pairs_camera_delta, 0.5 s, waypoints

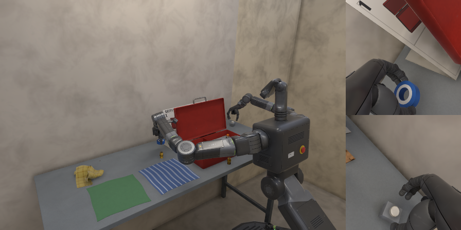R 514 30 2002, 1 94 34, -74 -21 63, 54, tips 15 12 125, 24 81 126, 6 82 126, -10 41 66, -21 39 59. L -78 169 1553, 0 94 34, 9 33 -94, 46, tips 15 -15 124, 24 -76 126, 6 -77 125, -10 -42 56, -22 -42 51. Base. Camera 782, -1 -94 -34

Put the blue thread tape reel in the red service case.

R: position x=+0 y=+0 z=+0 grip=+1 thumb thumb_x=+0 thumb_y=+0 thumb_z=+0 index index_x=+0 index_y=+0 index_z=+0 middle middle_x=+0 middle_y=+0 middle_z=+0 ring ring_x=+0 ring_y=+0 ring_z=+0 little little_x=+0 little_y=+0 little_z=+0 | L: position x=+63 y=-4 z=-76 rotation rx=-0.2 ry=+4.4 rz=+0.8 grip=-15 thumb thumb_x=+1 thumb_y=-15 thumb_z=-2 index index_x=-1 index_y=+8 index_z=-1 middle middle_x=+0 middle_y=+8 middle_z=-2 ring ring_x=+0 ring_y=+0 ring_z=+0 little little_x=+1 little_y=+1 little_z=+1 | base forward=+0 left=+0 turn_left=+0.0
